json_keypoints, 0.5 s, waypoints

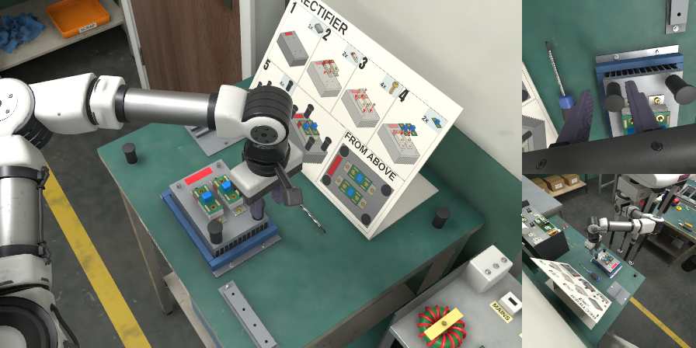R 635 192 123, 1 1 -100, -96 -30 -1, 37. Base. Camera 429 -288 906, 23 55 -80, 93 -38 0
{"arm": {"points": [633.9, 190.5, 243.1, 662.1, 200.2, 123.4, 607.8, 183.4, 122.8]}, "base": [0.0, 0.0, 0.000]}

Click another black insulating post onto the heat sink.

{"arm": {"points": [658.1, 148.6, 247.6, 686.0, 172.8, 128.8, 655.5, 114.8, 127.9]}, "base": [-0.1, 0.0, 0.000]}
